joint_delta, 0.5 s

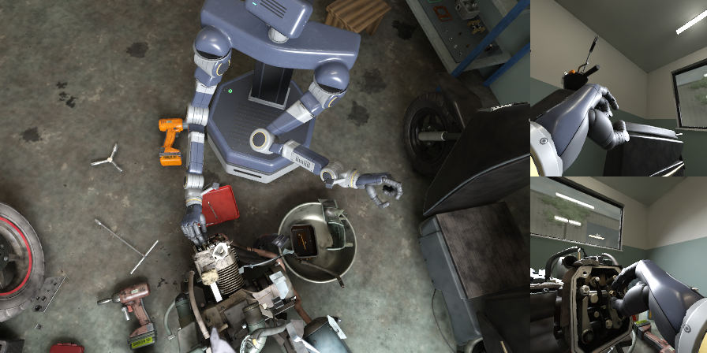R joints 28 20 -46 69 -9 14 54, 654 -79 343, 69 58 -43, 63 -21 75, 16, tips 15 31 124, 24 63 126, 7 62 125, -10 40 66, -21 39 59. L joints -40 52 83 113 -35 15 14, 453 484 677, 66 75 4, 41 -31 -86, 12, tips 18 -28 106, 17 -66 108, 6 -43 74, -10 -40 66, -22 -39 60. Torso joints 23. Base. Camera 881 62 1641, -38 1 -92, -24 97 11

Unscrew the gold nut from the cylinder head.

R464503534483517506475488t500505500i500491500m500493500r500500499l500500500 L500500500500500500500501t500500500i500500500m500499499r500500500l500500500 B500500500
